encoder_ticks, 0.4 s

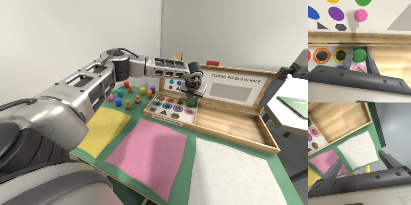R joints 123 27 -102 85 -61 97 -123, 452 -112 249, 0 0 -100, 0 -100 0, 110. L joints 99 30 -105 78 -105 61 55, 631 161 79, 50 0 -87, 0 -100 0, 37. Torso joints 234. Base. Head 36 36. Camera 111 51 402, 65 48 -59, 59 -81 0
3451,2356,892,3017,1353,3149,646,110,3169,2387,850,2935,857,2747,2670,37,234,0,0,2048,2458,2458

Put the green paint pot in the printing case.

3451,2357,892,3018,1353,3149,646,110,3157,2385,847,2931,847,2736,2675,32,234,0,0,2048,2457,2459
